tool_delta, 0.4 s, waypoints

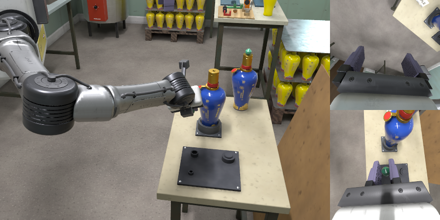R 77 532 863, 26 68 68, 95 -29 -8, 21. L 4 345 1307, 0 100 0, 23 0 -97, 94. Camera 724, 0 54 84, 100 0 0

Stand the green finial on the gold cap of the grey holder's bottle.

R597561511481542527495 L500500500
